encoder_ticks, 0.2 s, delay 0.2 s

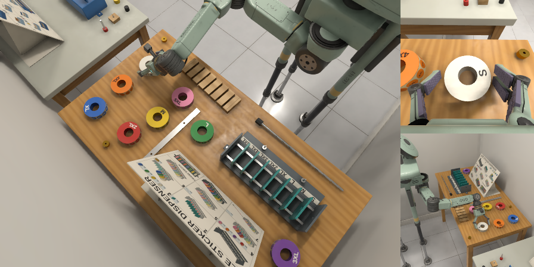R joints 91 102 -97 101 -124 90 102, 613 -509 25, 0 -71 -71, -100 0 0, 105. Torso joints 581. Base. Camera 896 109 904, -22 -26 -94, -70 72 -3
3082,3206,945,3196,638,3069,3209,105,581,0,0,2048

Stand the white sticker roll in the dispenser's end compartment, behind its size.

3082,3206,944,3197,637,3069,3210,52,581,0,0,2048
